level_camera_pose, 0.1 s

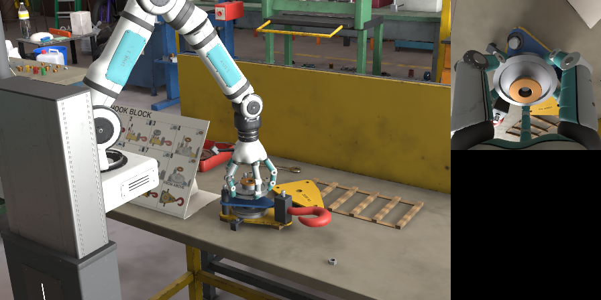R 41 738 1637, 0 100 0, 81 0 58, 96, tips 0 -59 146, 54 -18 146, 32 44 146, -32 44 146, -53 -18 146. Base. Camera 833, -1 35 94, 100 4 0
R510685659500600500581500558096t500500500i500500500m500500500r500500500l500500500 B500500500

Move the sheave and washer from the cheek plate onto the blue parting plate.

R510688659500600500581500558081t500523496i462511489m478470489r522470489l536512489
